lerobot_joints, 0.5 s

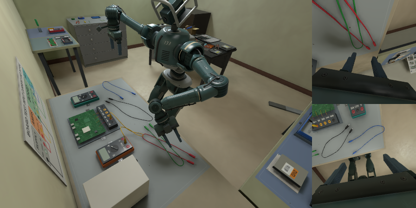R joints 123 37 -96 104 -60 97 -112, 396 -129 324, 0 0 -100, 0 -100 0, 110. L joints 95 70 -113 98 -119 102 98, 399 527 95, -18 63 -75, -89 22 40, 46. Torso joints 366. Base. Camera 745 795 709, -46 -59 -66, -82 57 6
{"right_j1.pos": 123.5, "right_j2.pos": 36.6, "right_j3.pos": -95.7, "right_j4.pos": 103.9, "right_j5.pos": -60.4, "right_j6.pos": 97.4, "right_j7.pos": -111.9, "right_grip.pos": 100, "left_j1.pos": 95.3, "left_j2.pos": 69.6, "left_j3.pos": -112.9, "left_j4.pos": 98.0, "left_j5.pos": -119.5, "left_j6.pos": 101.5, "left_j7.pos": 98.4, "left_grip.pos": 42, "t1.pos": 366.4, "forward.pos": 0.0, "left.pos": 0.0, "turn_left.pos": 0.0}

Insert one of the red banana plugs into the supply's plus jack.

{"right_j1.pos": 123.5, "right_j2.pos": 36.5, "right_j3.pos": -95.7, "right_j4.pos": 103.8, "right_j5.pos": -60.4, "right_j6.pos": 97.4, "right_j7.pos": -112.0, "right_grip.pos": 100, "left_j1.pos": 87.7, "left_j2.pos": 73.1, "left_j3.pos": -110.9, "left_j4.pos": 84.8, "left_j5.pos": -121.5, "left_j6.pos": 97.5, "left_j7.pos": 129.6, "left_grip.pos": 42, "t1.pos": 366.3, "forward.pos": 0.1, "left.pos": 0.0, "turn_left.pos": 0.0}
